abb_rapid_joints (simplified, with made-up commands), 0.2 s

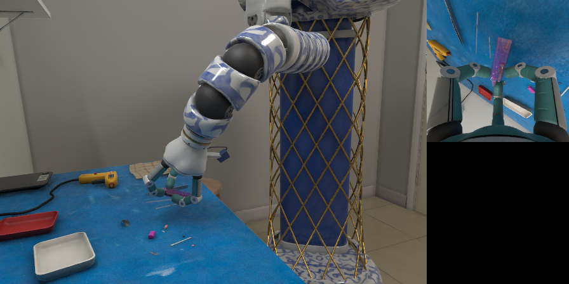R joints -45 27 30 1 -27 -31 -32, 809 -362 48, -19 -52 -83, 92 20 -33, 23, tips 0 -21 132, 17 10 132, -15 9 131. Torso joints 459. Camera 1402 -108 290, -95 -24 -20, -23 97 -4
MoveAbsJ [-45.4,27.4,29.5,1.2,-26.6,-31.4,-31.7], v10, fine, tool0;
g_MoveTo 22.9;
Set_thumb [0.0,-20.8,132.1];
Set_index [17.0,9.9,132.2];
Set_middle [-15.2,9.5,131.4];
Set_torso [458.6];

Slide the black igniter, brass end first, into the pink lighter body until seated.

MoveAbsJ [-45.5,30.6,33.2,-1.4,-23.6,-28.6,-33.1], v80, fine, tool0;
g_MoveTo 19.3;
Set_thumb [0.0,-19.2,131.3];
Set_index [15.5,7.4,130.9];
Set_middle [-14.9,8.7,131.2];
